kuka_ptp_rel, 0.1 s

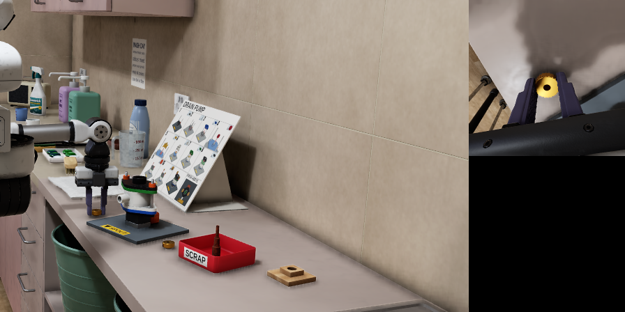R joints -100 96 86 104 83 92 -84, 576 364 930, 1 0 -100, 98 -18 1, 26. Torso joints 614. Base. Camera -60 -1390 1434, 51 84 -18, 86 -51 6

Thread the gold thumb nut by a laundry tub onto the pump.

PTP_REL {A1 0.07, A2 1.15, A3 -1.30, A4 -0.37, A5 -1.40, A6 1.02, A7 0.03}
GRIP(0.0)
